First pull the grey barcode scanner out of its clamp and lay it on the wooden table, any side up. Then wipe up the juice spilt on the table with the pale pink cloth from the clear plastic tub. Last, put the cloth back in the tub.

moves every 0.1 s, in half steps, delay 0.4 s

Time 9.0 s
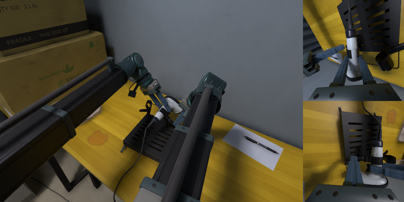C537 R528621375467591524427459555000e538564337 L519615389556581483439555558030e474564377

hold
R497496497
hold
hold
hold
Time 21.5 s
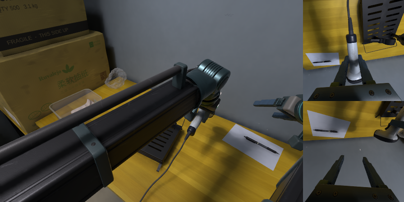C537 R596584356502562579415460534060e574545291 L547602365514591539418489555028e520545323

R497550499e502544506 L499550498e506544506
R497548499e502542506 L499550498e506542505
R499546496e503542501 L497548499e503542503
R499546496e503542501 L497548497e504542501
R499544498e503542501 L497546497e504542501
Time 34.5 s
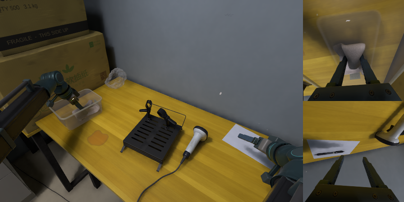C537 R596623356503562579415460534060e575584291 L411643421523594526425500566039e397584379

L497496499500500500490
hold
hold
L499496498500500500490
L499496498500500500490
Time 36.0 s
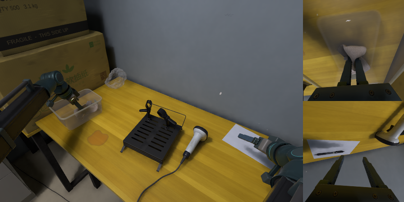C537 R596623356503562579415460534060e575584291 L411643421523594526425500566009e397584379

hold
hold
R497494499 L497494499
R497484499e500488500 L497484499e500488500
R499470498e500474500 L499470498e500474500
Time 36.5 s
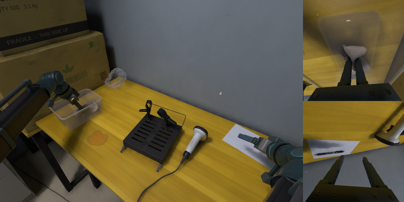C537 R596623356502562579415460534060e575584291 L411643421523594526425500566009e397584379

R499456498e502462499 L499456498e500462500
R499446498e501456497 L499446498e499456496
R499438498e500456494 L499438498e494456494
R499440498e499458496 L497440499e496458493
R497444499e499458498 L497440499e497458497
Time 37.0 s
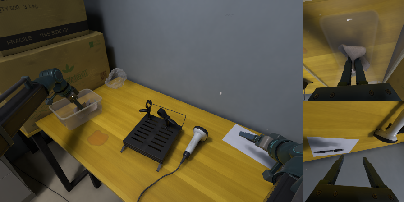C537 R596617356502561579415460534060e575579291 L411637421523594526425500566009e397579379

R497448499e500458500 L499444498e500458500
R499448496e500458500 L499444498e500458500
R499448496e500458500 L499444498e500458500
R497446499e500458500 L499442498e499458498
R497448499e500458500 L499444498e499458498
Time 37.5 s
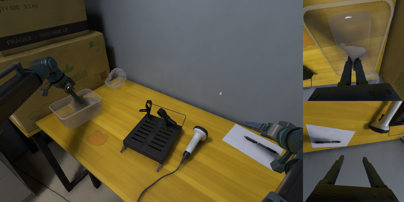C537 R596603356502560580415460533060e575566291 L411624421524593527425500566009e397566379

R499448498e500458500 L499444498e500458500
R499454498e501458504 L499450498e503458501
R499466498e502462506 L499462498e504462505
R497480499e501480504 L497478499e503480503
hold
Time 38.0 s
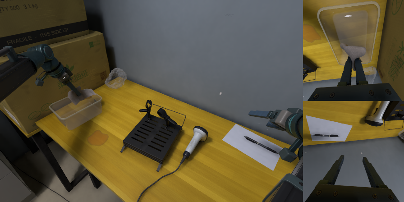C537 R596592356502560580415460533060e575554291 L411613421524593527425500566009e397554379

hold
hold
hold
L508496485
L519496467502498499500
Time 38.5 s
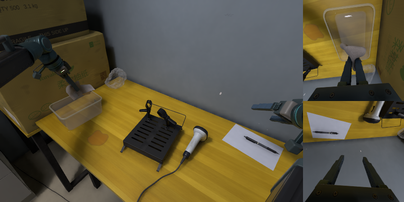C537 R596588356502562579415460534060e575549291 L411608421523594526425500566009e397549379

L535496443502494499500
L545498423500492500500
L552498411501492502500
L555498407500492500500
L555498407500492500500
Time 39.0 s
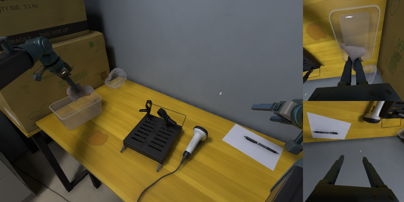C537 R596588356503562579415460534060e575549291 L417608412522594527423500564009e401549372

L554498410500492500500
L554498412500492500500
L550498417500492500500
L537498436499494498500
L521498460499496498500
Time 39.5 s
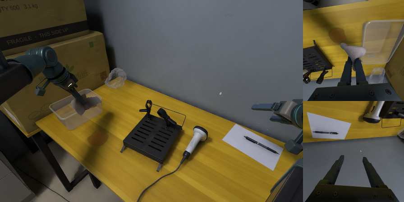C537 R596588356503562579415460534060e575549291 L432608387520594528419500558009e416549347

L509498482
L502498493
hold
hold
L497498499502498499500
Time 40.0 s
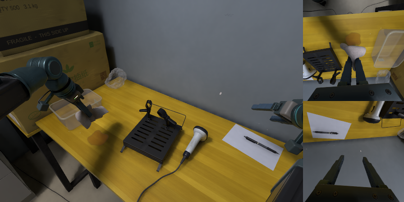C537 R596588356502562579415460534060e575549291 L440608375519594528417500555009e423549332

hold
L497498499
hold
R499498498 L497500499
R499506498e502512499 L497508499e502512499
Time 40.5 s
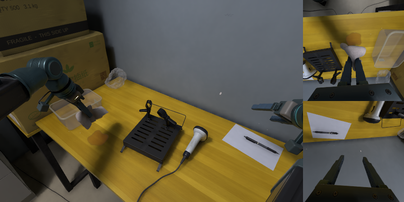C537 R596588356503562579415460534060e575549291 L440608375519594529417500555009e423549332

R497520497e500524500 L497520499e502524499
R497532497e500534500 L499534498e503534501
R497544499e501542504 L499546498e503542503
R499554498e502544508 L497554499e507544508
R499550498e502542506 L497554499e504542507
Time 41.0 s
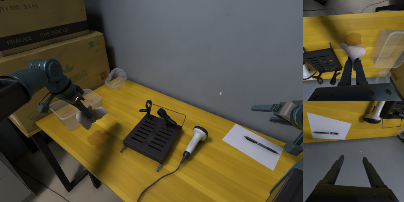C537 R596590356503562579415460534060e575551291 L440610375519594529417500555009e423551332

R499546498e501542502 L499552498e503542503
R497544499e500542500 L499550498e503542501
R497546499e500542500 L497550499e503542501
R499546496e500542500 L497550497e503542501
R499544496e500542500 L497550497e502542499
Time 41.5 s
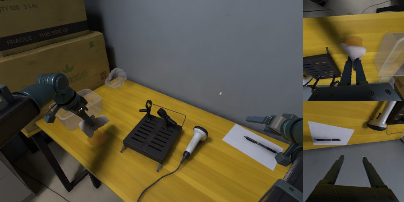C537 R596604356503563578415461534060e575564292 L440623375518594528417500555009e424564333

R497544499e500542500 L499550498e503542501
R497546499e501542502 L499552498e503542503
R499542498e502542499 L497548499e503542501
R499532498e501542496 L497538499e498542494
R499518498e501528496 L499522498e499528496
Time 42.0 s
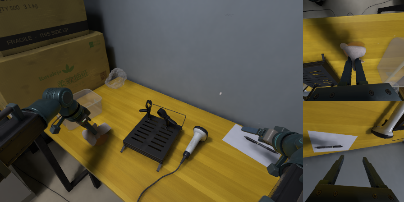C537 R596617356502563578415461534060e575576292 L440637375519594528417500555009e424576333

hold
R497496499 L497498499
hold
hold
L511500495
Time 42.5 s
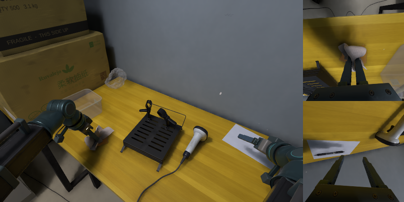C537 R596624356502561579415460534060e575585291 L440643375520593530416500555009e423585332

L524500495
L530500509
L525498526
L501498537500500500500
L474498537
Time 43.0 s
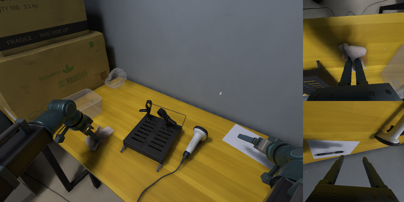C537 R596624356503562579415460534060e575585291 L442644374519594529416500555009e425585331

L455498523
L448498502
L461498475
L484498457
R499496498 L508498451
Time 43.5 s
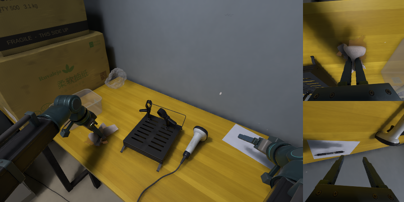C537 R596624356502562579415460534060e575585291 L440644382520594529417501555009e424585339

L530498455
L546498467
L553498481
L550498505
L543498524
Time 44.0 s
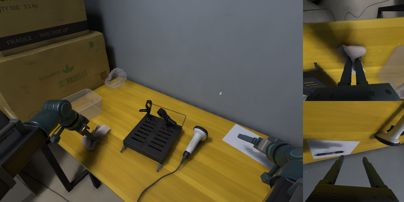C537 R596624356502562579415460534060e575585291 L440644372519594530416499555009e422585329

L523498541
L501498550
L480498550
L464498545
L452498534
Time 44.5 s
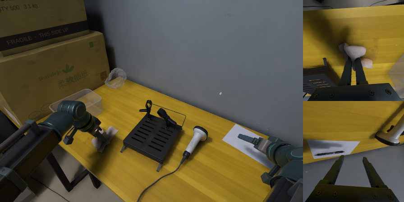C537 R597624356503562579415460534060e575585291 L450644377519594529417500555009e432585333

L444498524
L442498508
L443498491
L453498471
L467498456
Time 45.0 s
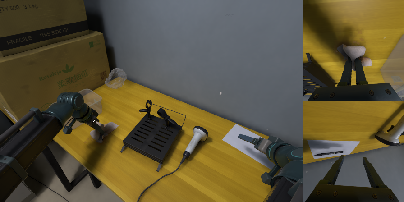C537 R597624356502562579415460534060e575585291 L439644386519594529417500555009e424585343

L490498447
L510498445
L526498448
L538498455
L548498464
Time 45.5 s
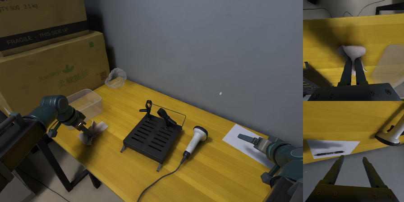C537 R596624356502562579415460534060e575585291 L431644378519594529416500555009e416585334

L552498473
L556498485
R497496499 L558498497
L553498515
L543498531
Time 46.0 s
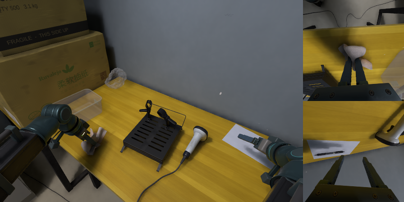C537 R596624356503562579415460534060e575585291 L441644368519594529416499555009e425585324

L526498544
L510498553
L490498555
L477498553
L464498547
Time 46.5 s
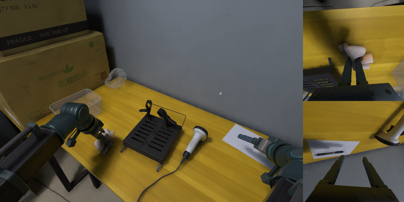C537 R596624356503561579415460534060e575585291 L453644373519594529417500555009e435585330

L454498541
L447498531
L442498522
L440498510
R499496498 L439498500
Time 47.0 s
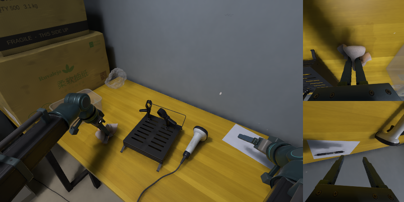C537 R596624356502561579415460534060e575585291 L446644387519594529417500555009e430585343

L445498484
L453498469
L467498454
L483498445
L501498443
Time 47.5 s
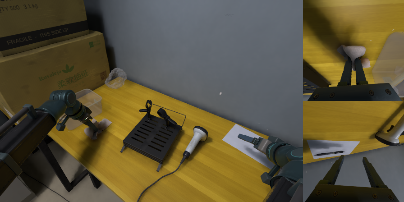C537 R596624356502561579415460534060e575585291 L432644388519594529417500555009e417585344

L516498445
L530498449
L540498454
L546498460
L551498469
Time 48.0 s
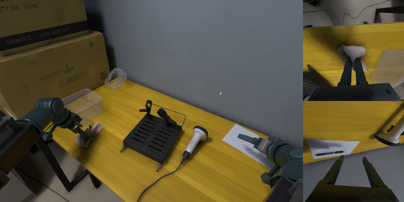C537 R596624356502562579415460534060e575585291 L430644374519594529416500555009e415585331

L554498479
L557498488
L558498503
L555498516
L544498532
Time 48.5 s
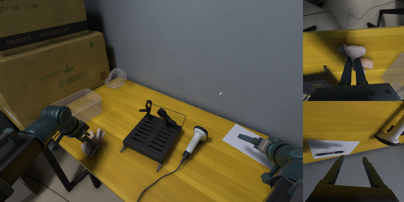C537 R596624356503562579415460534060e575585291 L444644365519594529416499555009e425585323

L531498545
L512498553
L496498556
L479498555
L467498550
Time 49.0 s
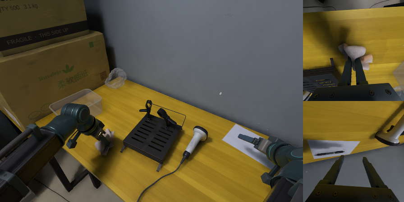C537 R596624356503561579415460534060e575585291 L455644373519594529417500555009e436585329

L466498540
L469498528
L481498514
L491498505
hold
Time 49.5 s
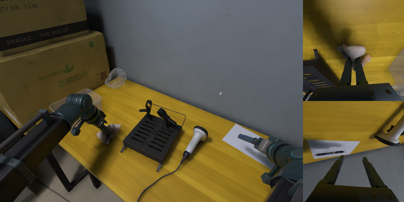C537 R597624356502561579415460534060e575585291 L449644385519594529417500555009e432585342

L496498501
L498498501
L509498501
L521498500
L535498498
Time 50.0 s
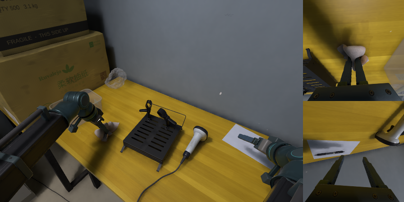C537 R596624356502561579415460534060e575585291 L448644386519594529417500555009e431585344

L542498493
L540498486
R497498499 L532498475
L520498464
R497496499 L507498456
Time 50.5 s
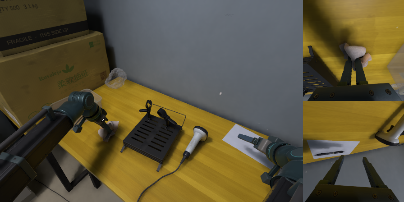C537 R596624356503561579415460534060e575585291 L454644386519594529416500555009e436585343

L494498454
L486498454
L480498456
L475498460
R499496498 L470498463
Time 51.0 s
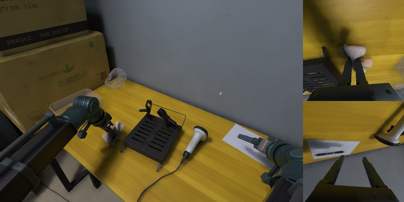C537 R596624356503562579415460534060e575585291 L458644376519594529416500555009e439585335

L465498467
L461498475
L459498483
L462498499
L466498517
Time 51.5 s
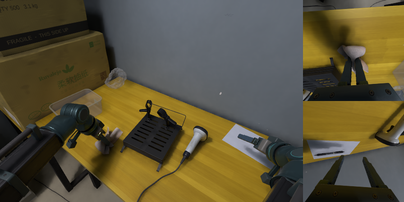C537 R596624356502562579415460534060e575585291 L450644367519594529417500555009e433585325

L476498531
L487498540
L499498544
L509498543
L517498541
